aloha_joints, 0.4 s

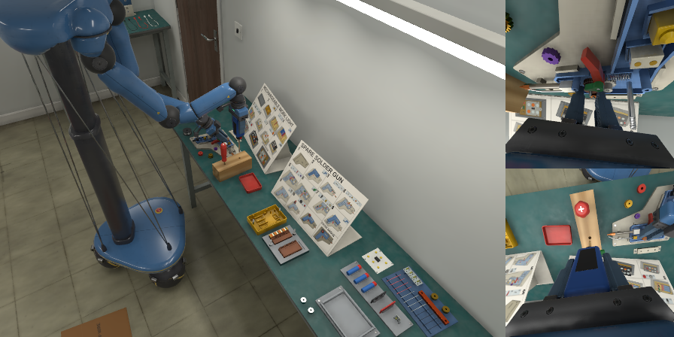R joints -12 28 84 0 -112 -11, 580 -105 258, 0 0 -100, -40 91 0, 46. L joints -18 -2 75 -15 -35 23, 529 103 41, 64 -5 -77, 8 100 0, 22. Torso joints 836. Base. Camera 403 -1487 1289, 13 72 -68, 99 -17 1
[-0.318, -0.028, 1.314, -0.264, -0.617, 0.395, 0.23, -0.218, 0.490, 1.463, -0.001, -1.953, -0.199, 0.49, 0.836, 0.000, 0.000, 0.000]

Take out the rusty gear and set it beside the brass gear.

[-0.322, -0.037, 1.339, -0.262, -0.632, 0.395, 0.16, -0.218, 0.489, 1.467, -0.001, -1.957, -0.198, 0.38, 0.836, 0.000, 0.000, 0.000]
